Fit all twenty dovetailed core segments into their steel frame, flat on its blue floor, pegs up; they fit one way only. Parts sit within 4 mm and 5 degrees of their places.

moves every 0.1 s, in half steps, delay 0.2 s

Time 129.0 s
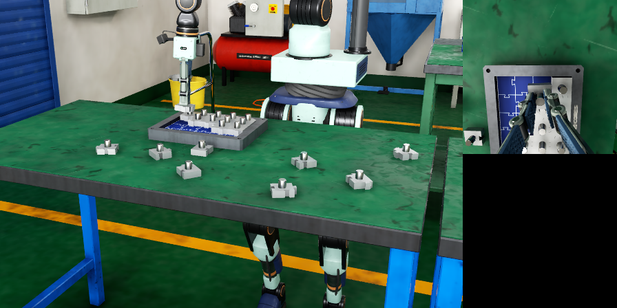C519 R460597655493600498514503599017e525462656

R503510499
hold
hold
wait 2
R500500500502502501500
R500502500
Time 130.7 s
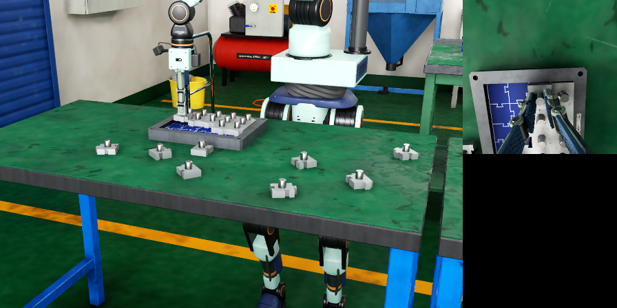C519 R460605655498600500516500599017e518468652

R504506502
R504504502
hold
hold
R500498500500500500500
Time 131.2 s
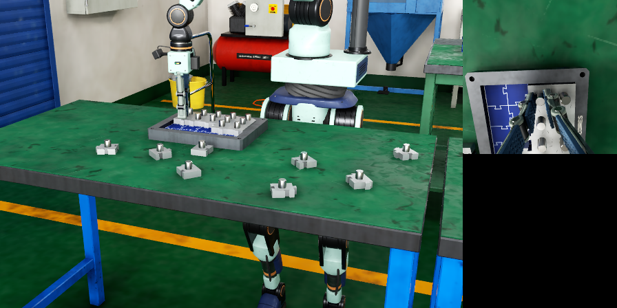C519 R460607655500600500516500599017e516469652

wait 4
R500500500500500500511
hold
hold
hold
R502490501
R504470502
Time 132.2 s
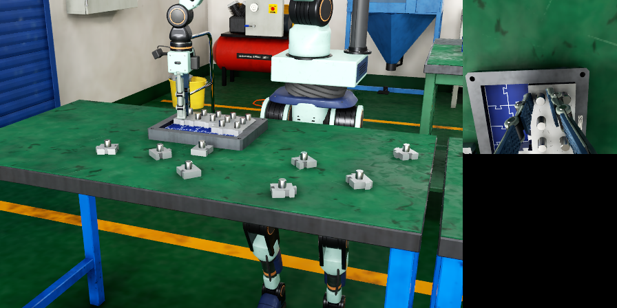C519 R460607655500600500516500599028e516469652

R488460485501494498509
R463466454501486498500
R440480428500478500500
R431492417500472500500
R427498415500470500500
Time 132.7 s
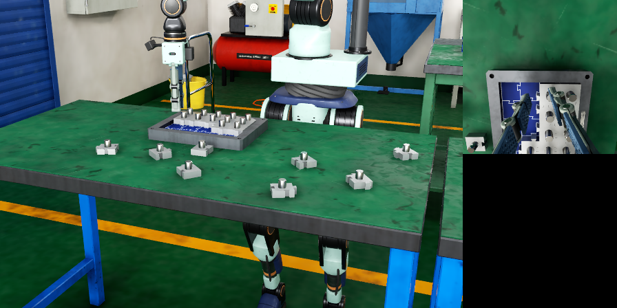C519 R455599649500600500508500600037e519468651

R426502412499470502500
R426502412499468502500
R428500413497468501500
R428500413497468501500
R426500412497468501500
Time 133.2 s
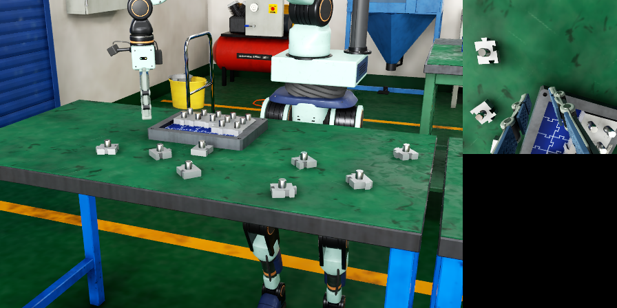C519 R435599625501600501479499598037e509482643

R431504417497472501500
R438510425496478503500
R453520444498482504500
R472530467499488502500
R487526486497494501500
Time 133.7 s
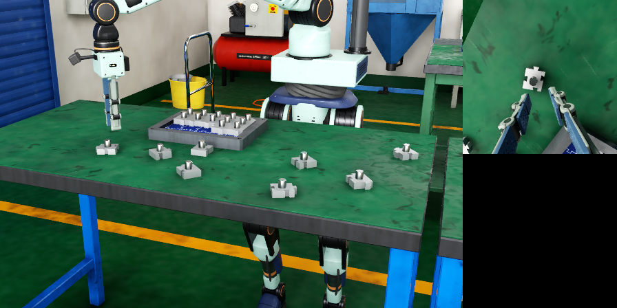C519 R417600603501600501455500589037e494506640

hold
hold
hold
hold
R498512499
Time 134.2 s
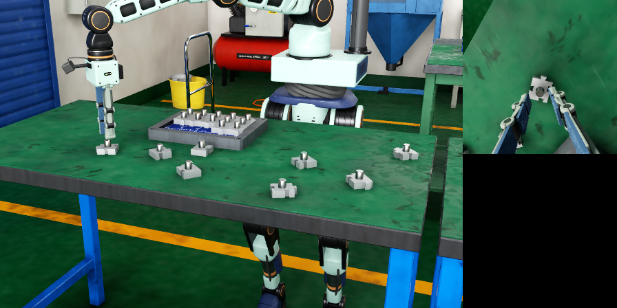C519 R414604600501600500451500587037e490516641

R496526498499500502491
R496534498
R499530497
R500522500
R500514500
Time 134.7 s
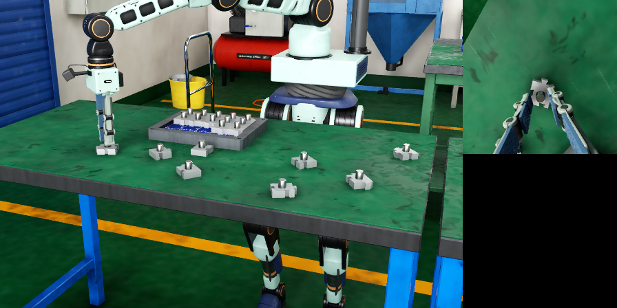C519 R414610600500600500451500587028e489518640

R500506500
hold
R500506500500500500472
hold
hold
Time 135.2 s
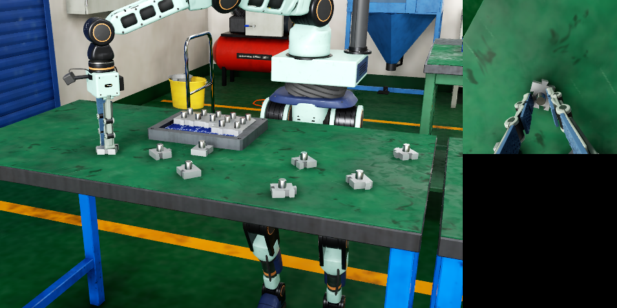C519 R414612600500600500451500587028e489520640

hold
hold
hold
hold
hold
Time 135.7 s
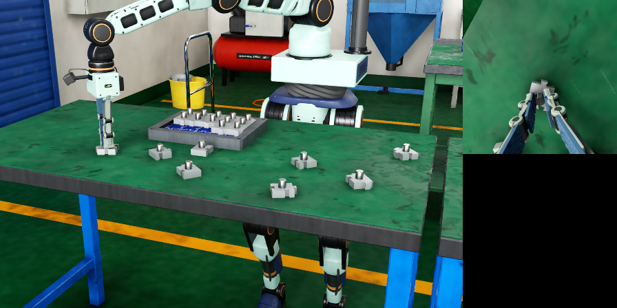C519 R414612600499600500451500587017e489520640

R502480501
R505454503498502499500
R525428513497506501500e534418491
R549422528497510501500
R572436540499514502500
R586462551499514502500
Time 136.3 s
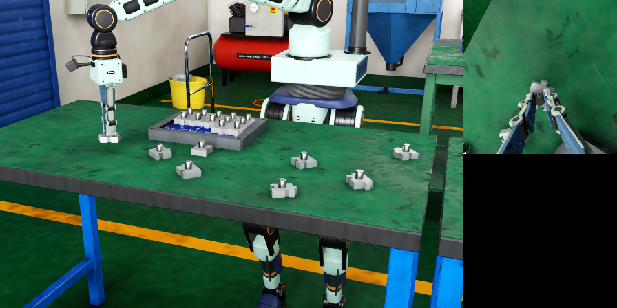C519 R417602602499600498454502589017e493510639

R598484558498516499500
R605494562498518499500
R610498562497518501500
R610500562497518501500
R609500563498516499500
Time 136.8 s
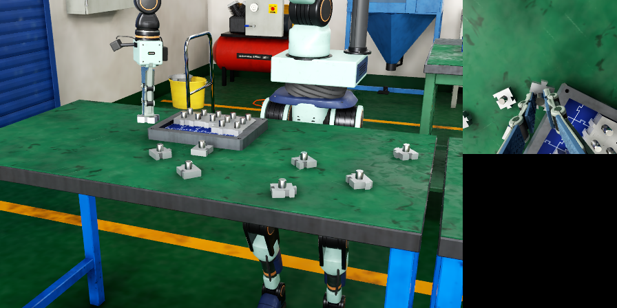C519 R443594616496600494468504595017e513478643

R607500563498516499500
R603504558500516500500
R594510553500514500500
R566520537500508500500
R529530517
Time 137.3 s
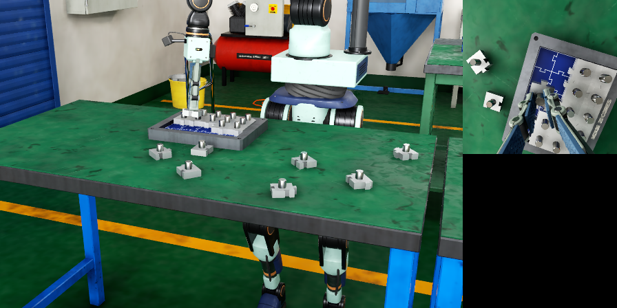C519 R472595633492599492482506598017e531460655

R505528503
R498518499
R500506500
hold
hold
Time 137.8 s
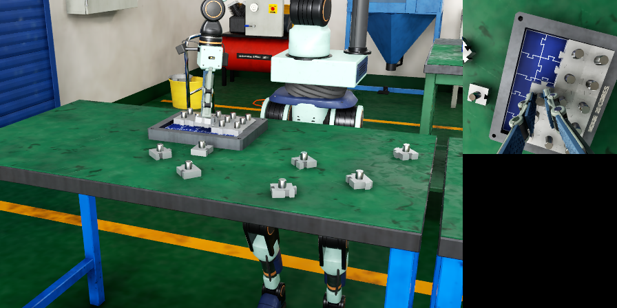C519 R478601637492599493485506599017e532459656

R499500502498502499500
R501502503
R501504503
R500504500
R502504501
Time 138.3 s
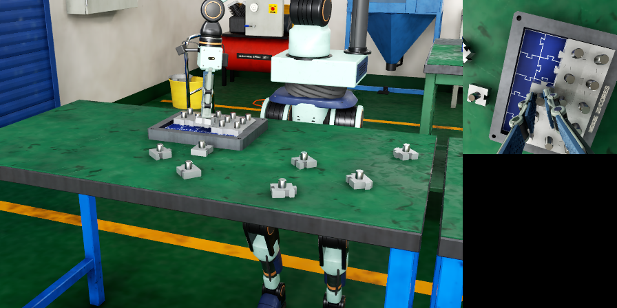C519 R478602637493599492486507599017e531459656

R505502503
R507504504504500497500
R503506499506500492500
R501510498510500489500e496520464
R503512499509500491500e496522464
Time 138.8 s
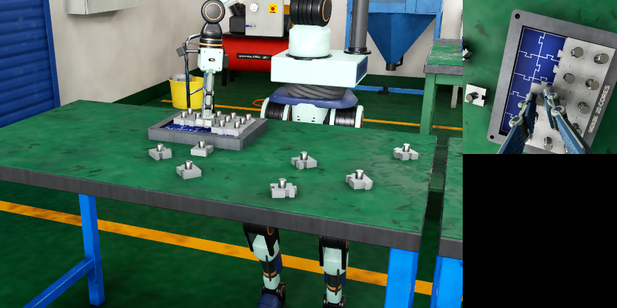C519 R478603637494600493486506599017e531460656

R502512501505502494500
R502512501505502494500
R504510502
R504510502501500498500
R505506503
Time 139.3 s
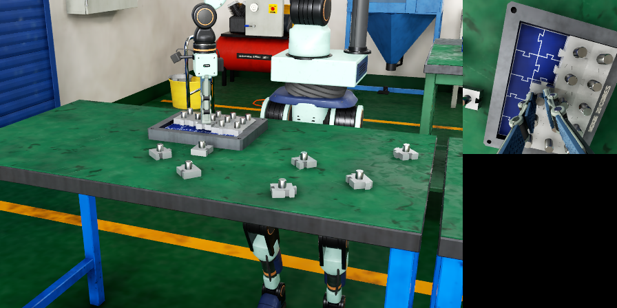C519 R478606636500600500486500599017e529465648

R504504502
hold
hold
R500498500500500500500
hold
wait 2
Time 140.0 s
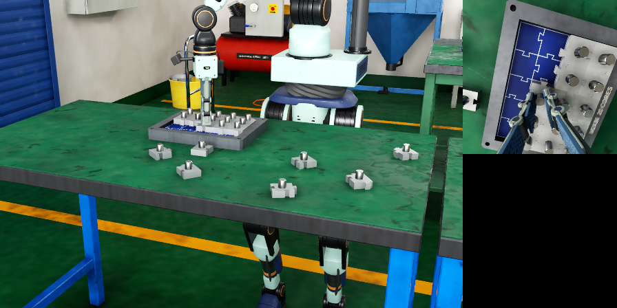C519 R478607636500600500485500599017e528466647

R500500500500500500511
hold
hold
hold
R500498500
R502480501
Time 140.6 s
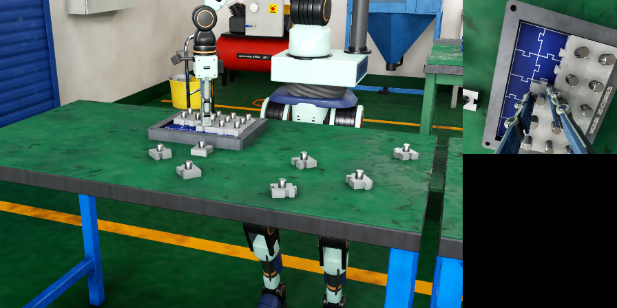C519 R478607636500600500486500599028e528466647

R507462495501496498509
R522460462501480498500
R533472423500462500500
R542486398500450500500
R546496391500444500500
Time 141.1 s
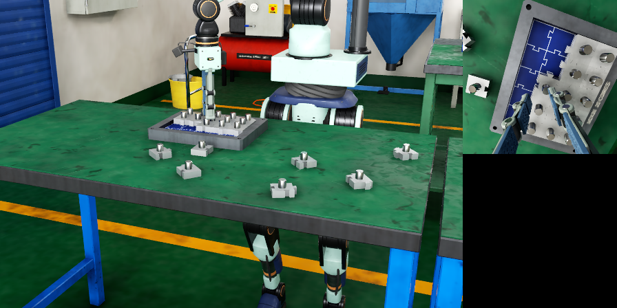C519 R481600631501600500475500597037e533463649

R546500391500442500500
R548500390500438500500
R547500389497436501500
R546500391498434499500
R546500391498432499500
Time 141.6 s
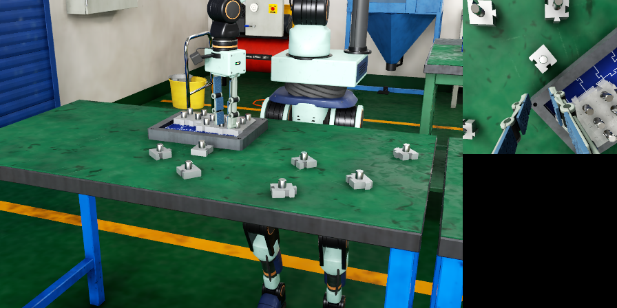C519 R494599601500600501428499569037e540466642

R547500389497432501500
R547500392497432501500
R547500392498432499500
R546500391498434499500e507550456
R546500391497436501500e508554455
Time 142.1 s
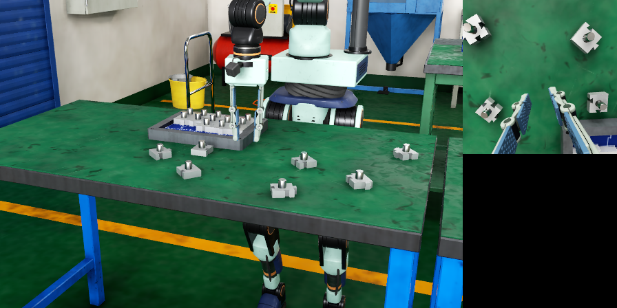C519 R506598570500600501401500510037e541474632

R548500390497440501500
R545500392498444499500
R541506400498450499500
R536512413497458501500
R524522440497470501500
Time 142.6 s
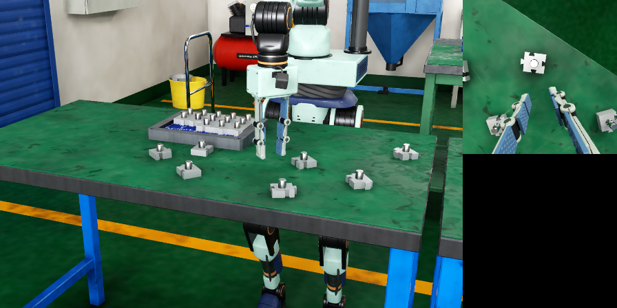C519 R519599540500600501411501454037e542492619

R511530470497482501500
R504520488
R502506496498498499500
hold
R497500501498500499500
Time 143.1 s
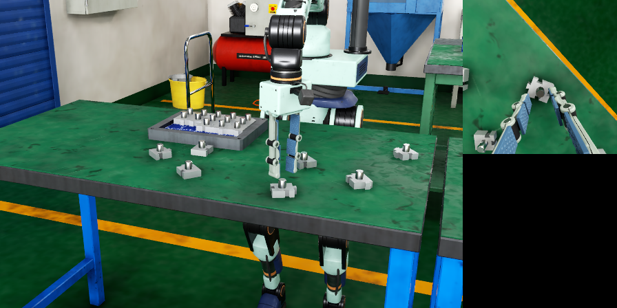C519 R524604530500600501423500437037e543509611

hold
hold
R499512497
R498524495500500500491
R499532497
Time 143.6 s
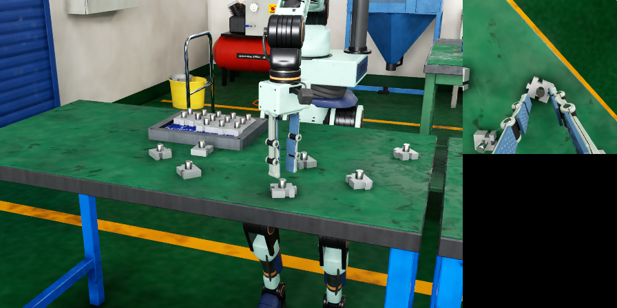C519 R524604530500600500423500436037e542508612

R498532499
R500524500
R500514500
hold
R500502500499500502490
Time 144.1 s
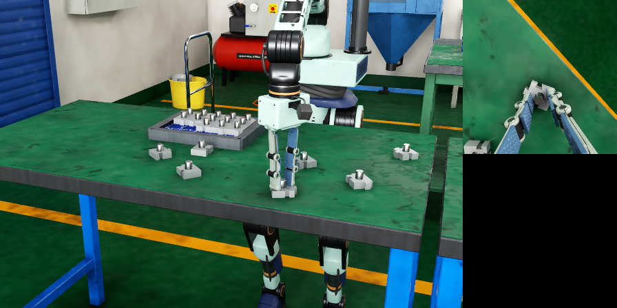C519 R523611529500600500423500436028e542513610

R500504500499500502472
R500504500500500500500
hold
R500502500
hold
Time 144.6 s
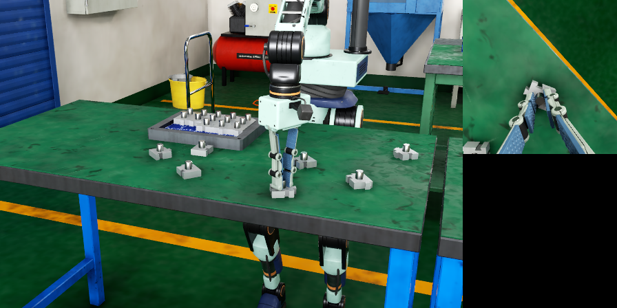C519 R523612529500600500423500436017e542513610

hold
hold
R500478500500506500500
R497452505500516500500
R486426527500536500500
R475420552501558498500
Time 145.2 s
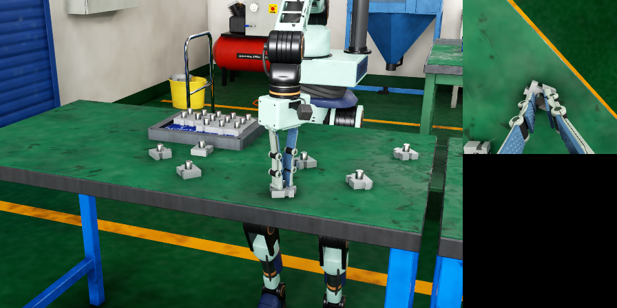C519 R523611529500600500422500438017e542512611

R465440572502568496500
R458466584504570497500
R456486585504572497500
R459492583502572496500e506448532
R460498581501570498500e507456531
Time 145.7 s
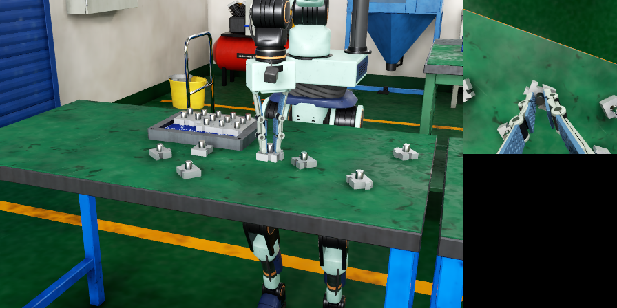C519 R516595544501600500401501485017e542489620

R462498577503570499500e503462529
R461498575503570499500e502468526
R462498573501570498500e502470526
R464498574499572497500
R464498574499572497500
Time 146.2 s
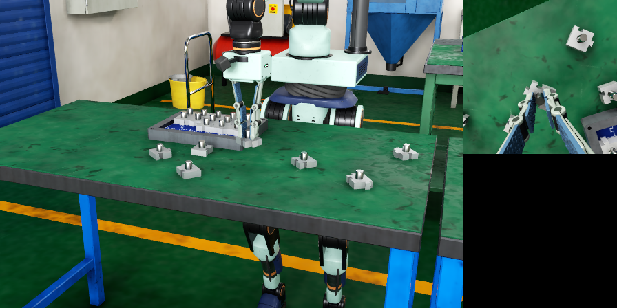C519 R505594566502600499414503552017e543477629

R464498574501570498500
R465498572501570498500
R465498572499570497500
R462500573499570497500
R461498575500572500500
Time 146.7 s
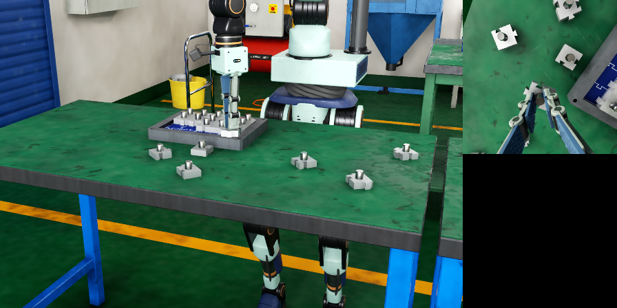C519 R495594586503600496467505594017e543469637

R464498574500570500500
R463498575500570500500
R459500578500570500500e498494508
R460500581498572499500e496494507
R459498583498572499500
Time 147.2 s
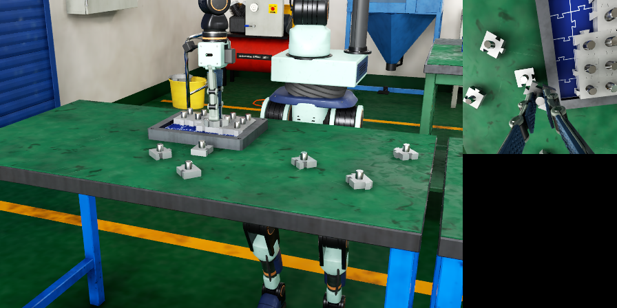C519 R484594607500600494534506594017e542465642

R456498590499570502500
R455500591499570502500
R457506586500564500500
R460516576500556500500
R477526544502534501500
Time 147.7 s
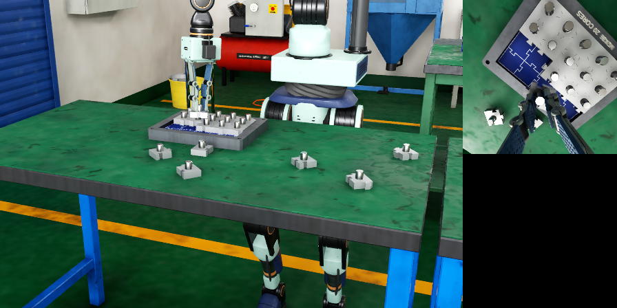C519 R473595630495600493586508551017e539464645

R492528516
R500522500
R501510498
R500502500
hold
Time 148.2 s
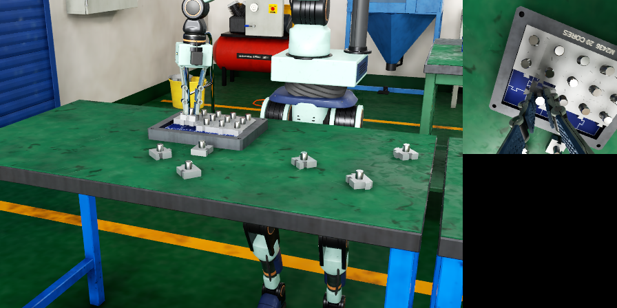C519 R467601641493600495596508526017e533467643

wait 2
R502500501
R501502503498502499500
R501504503
R499506502
R502506501
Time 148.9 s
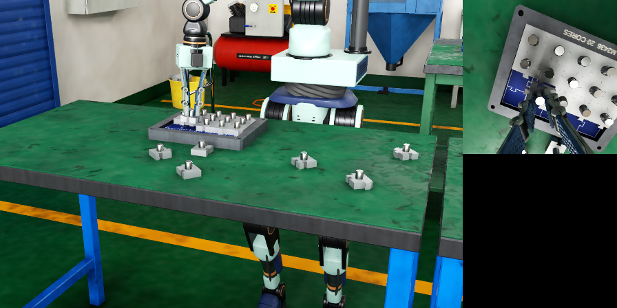C519 R467602641493600495596508525017e532468643

R506502501
R508504502501500498500
R503508499505500496500
R503512499507500490500
R501516498506498492500
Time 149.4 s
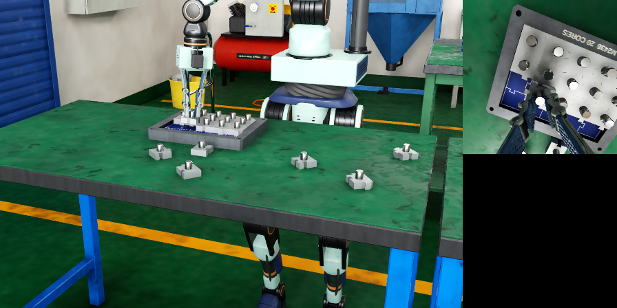C519 R468603641494600495597508525017e531468643

R500498500499500502500
hold
hold
R498500499501500498500
hold
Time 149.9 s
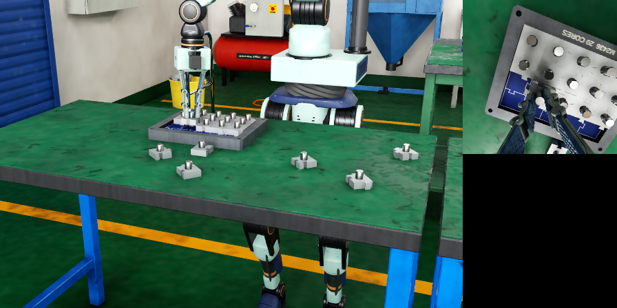C519 R468603641496600497597505525017e531469641

hold
R500496500
R500494500499500502500
R500490500497500505500
R499488502496498507500
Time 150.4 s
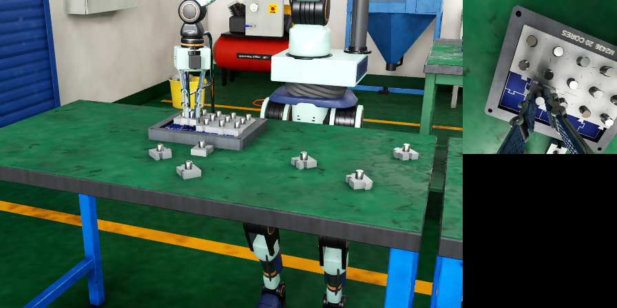C519 R467603641497600497597504525017e531470641

hold
R500498500499500502500
R500500500
hold
hold
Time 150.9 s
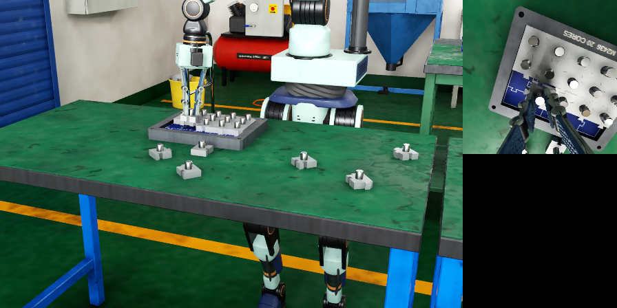C519 R467601641493600495596508525017e532467643

R500500500
R500504500
R500506500
R500506500
R504504502
R507502504
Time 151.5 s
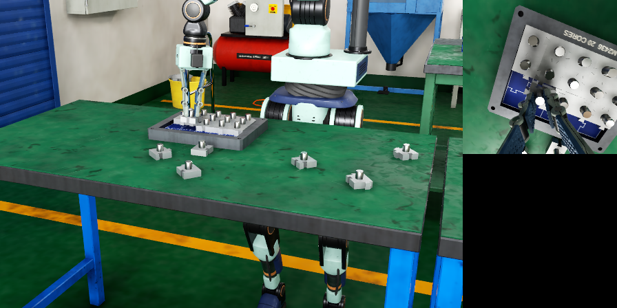C519 R467602641493600495596508525017e532468643

R506506501502500496500
R500508500505500491500
R500510500507500490500
R500512500506500492500
R500510500505500496500
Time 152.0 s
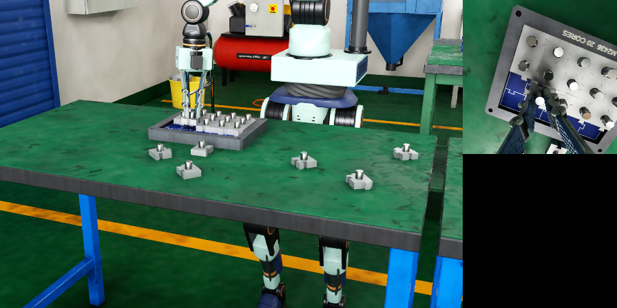C519 R467604641496600496597505525017e530469641

R502510501
R502508501501500498500
R502506501
R504506502
hold
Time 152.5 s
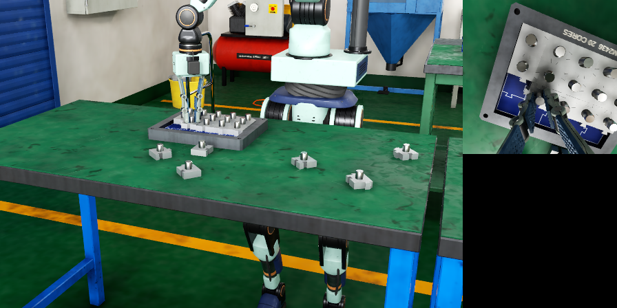C519 R467607641500600500597500525017e528473638

hold
R500498500500500500500
hold
hold
hold
R500500500500500500511
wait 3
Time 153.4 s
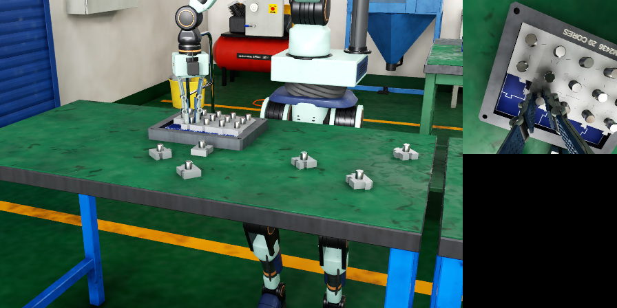C519 R467607641500600500597500525019e528473638

R502498501
R502480501
R506462497500498500509
R533460472500490500500
R560468446500482500500
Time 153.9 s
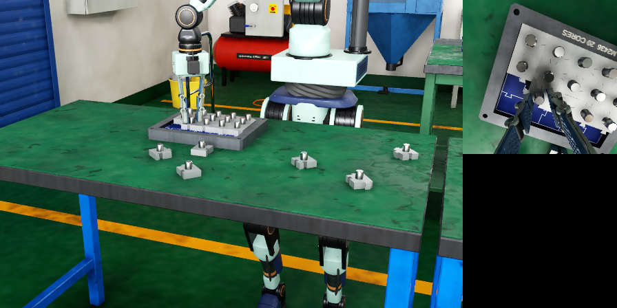C519 R467605641500600500597500525028e529472638

R578484428502478501500
R584496422503476499500
R586500421501474498500
R585502423498472499500
R586500421498470499500
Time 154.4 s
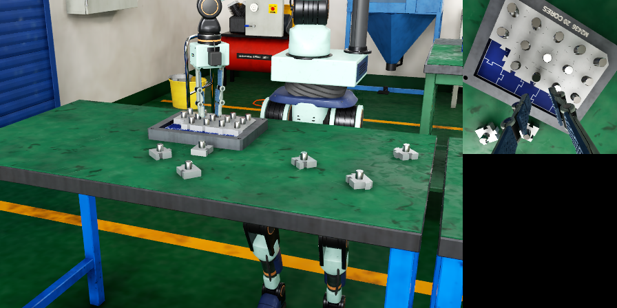C519 R483598627499600500591500540037e545466639

R587500419500470500500
R587500419500470500500
R586500421498468499500
R585500423499470497500e547512488
R584500420500472500500
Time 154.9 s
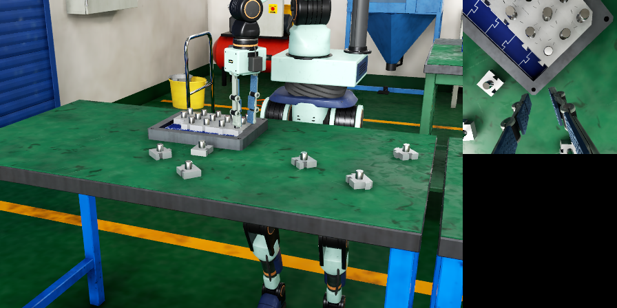C519 R505598607499600500579501562037e560466638

R586502421500472500500
R585502423498474499500
R577506430498478499500
R566512438498480499500
R544524460498486499500
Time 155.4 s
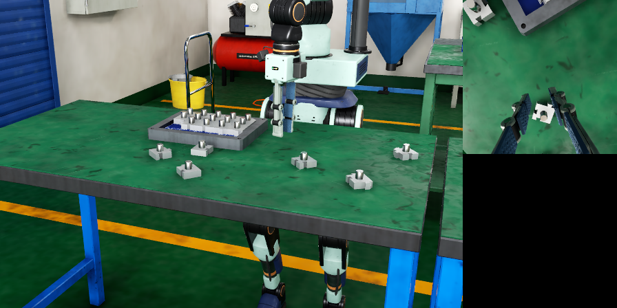C519 R531599583499600500556500583037e572471635

R519530481498492499500
R506518492
R501506498
hold
hold
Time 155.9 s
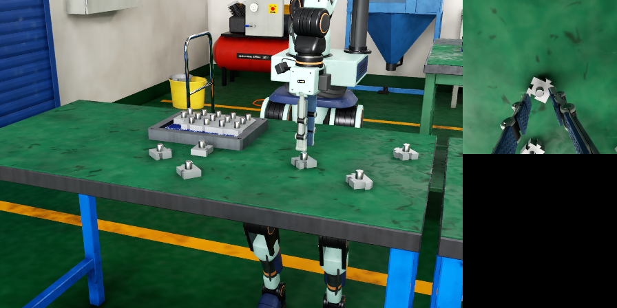C519 R541604573499600500546500589037e576476630

R497512501501500498500
R497524501501500498491
R497530501
R499530502
R500522500
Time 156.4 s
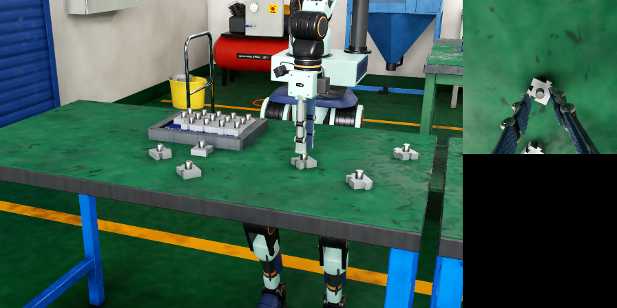C519 R541607573500600500547500588037e575478629

R498514499
R500506500
hold
R500502500500498500472
hold
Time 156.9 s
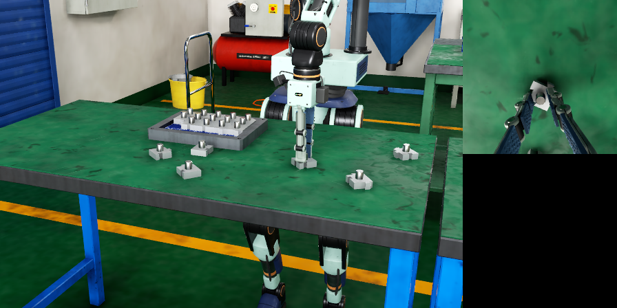C519 R540611573500600500547500588028e574480627

R500502500500500500500
R500502500
hold
hold
hold
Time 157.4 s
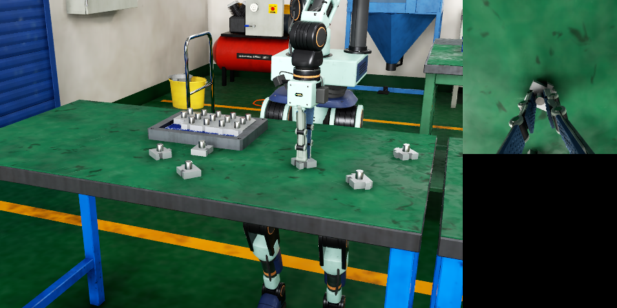C519 R540611574500600500546500589017e574480627

hold
R499476502500496500500
R495450504500488500500
R473426522503468499500
R447420545503450499500
R423440561503438499500
